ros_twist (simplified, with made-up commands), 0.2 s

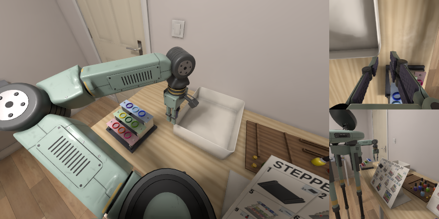R 552 -23 965, 1 1 -100, -83 57 0, 27. Base. Camera 236 4 1348, 69 3 -73, 5 -100 0

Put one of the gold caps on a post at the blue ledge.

twist: {linear: {x: -0.084, y: -0.221, z: -0.020}, angular: {x: 0.00, y: 0.00, z: 0.00}}
gripper: {position: 0.027}
cmd_vel: {linear: {x: 0.000, y: 0.000}, angular: {z: 0.00}}
